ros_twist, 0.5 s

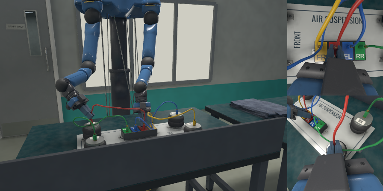R 577 -308 147, 48 56 -67, 76 -65 0, 6. L 618 -31 75, 57 -10 -81, -17 -98 0, 13. Base. Camera 1607 -362 499, -92 31 -24, 32 95 -1

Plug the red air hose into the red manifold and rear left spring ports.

right_twist: {linear: {x: -0.005, y: 0.002, z: -0.047}, angular: {x: -0.02, y: 0.07, z: 0.01}}
right_gripper: {position: 0.008}
left_twist: {linear: {x: 0.000, y: 0.000, z: 0.000}, angular: {x: 0.00, y: 0.00, z: 0.00}}
left_gripper: {position: 0.000}
cmd_vel: {linear: {x: 0.000, y: 0.000}, angular: {z: 0.000}}
